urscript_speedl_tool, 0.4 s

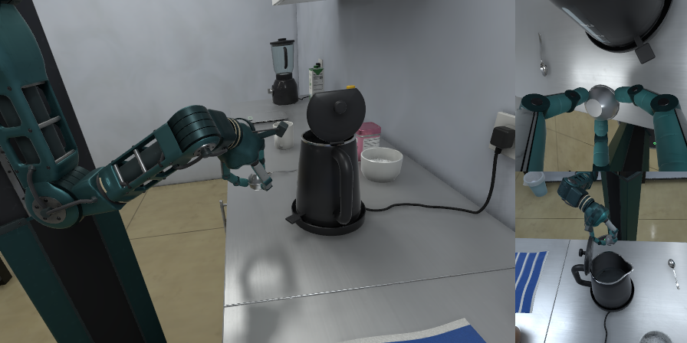R -32 301 590, 22 88 43, -40 48 -78, 38, tips 0 -27 151, 24 14 151, -24 14 151. Camera 436, -4 43 90, 100 10 0

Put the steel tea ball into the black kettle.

speedl(in_tool([0.030, -0.203, -0.107, -0.16, 0.10, -0.47]), a=5)
rq_move(214)
set_thumb([0.000, 0.000, 0.000])
set_index([0.000, 0.000, 0.000])
set_middle([0.000, 0.000, 0.000])
